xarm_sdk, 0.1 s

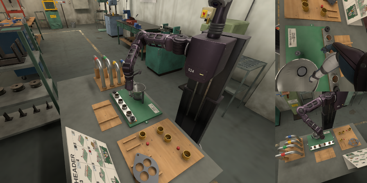R 276 -366 146, -49 -21 -84, 68 51 -53, 81, tips 13 -11 103, 20 89 104, 5 89 105, -8 34 56, -18 33 50. Base. Camera 785 266 741, -53 -60 -60, -76 65 1
arm.set_servo_cartesian([276.1, -366.3, 145.7, -148.0, -6.2, 122.8])
arm.set_gripper_position(850)
arm.move_thumb(12.5, -10.8, 103.1)
arm.move_index(20.1, 88.9, 104.3)
arm.move_middle(5.4, 89.4, 105.1)
arm.move_ring(-8.3, 33.7, 55.7)
arm.move_little(-18.0, 32.8, 50.3)
base.move(0.0, 0.0, 0.0)

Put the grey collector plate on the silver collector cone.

arm.set_servo_cartesian([285.7, -350.8, 142.3, -149.0, -5.9, 122.9])
arm.set_gripper_position(762)
arm.move_thumb(12.5, 1.2, 104.1)
arm.move_index(20.1, 74.9, 105.3)
arm.move_middle(5.4, 77.4, 105.1)
arm.move_ring(-8.2, 34.1, 55.0)
arm.move_little(-17.5, 32.9, 50.6)
